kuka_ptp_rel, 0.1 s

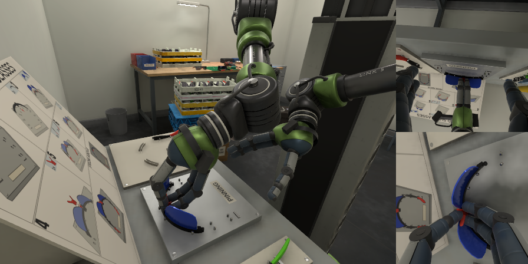R joints -42 -3 72 -72 -55 -87, 464 -65 35, 36 -19 -92, -89 23 -39, 0, tips 0 -7 145, 12 9 147, -12 7 147. L joints -89 -12 75 -52 -98 15, 277 -21 51, 77 -28 -57, 29 95 -6, 126, tips 0 75 145, 12 -74 147, -12 -74 147. Torso joints 793. Base. Camera 614 184 313, -59 -69 -43, -77 63 4

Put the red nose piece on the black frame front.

R: GRIP(0.1)
R: SET_thumb({thumb_x 0.0, thumb_y -3.1, thumb_z 0.0})
R: SET_index({index_x 0.0, index_y 2.1, index_z -1.2})
R: SET_middle({middle_x 0.0, middle_y 1.1, middle_z 0.2})
